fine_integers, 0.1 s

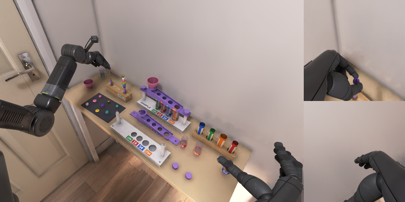R 470 -214 336, 58 76 -29, 81 -53 24, 96, tips 15 -12 123, 21 106 124, 4 106 125, -13 107 122, -28 104 102. L 521 537 168, 57 -23 -79, -38 -92 0, 3, tips 16 -33 124, 16 -58 126, 6 -44 69, -10 -41 61, -21 -40 55. Base. Camera 189 -222 659, 47 56 -68, 77 -64 2
46995,-21443,33628,-18727,-12451,-15805,9600,1495,-1203,12306,2111,10566,12424,395,10634,12532,-1255,10670,12162,-2815,10437,10222,52105,53684,16821,28048,-5543,9584,346,1608,-3268,12430,1572,-5838,12553,624,-4389,6869,-967,-4105,6097,-2121,-4019,5510,0,0,0

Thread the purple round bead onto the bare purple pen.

46989,-21437,33631,-18717,-12436,-15810,9600,1492,-1200,12307,2112,10562,12425,393,10631,12533,-1256,10666,12164,-2815,10434,10224,52130,53624,16430,28052,-5550,9592,0,1600,-3662,12334,1618,-5527,12398,613,-4361,6910,-986,-4140,6172,-2090,-4017,5497,-4,4,0
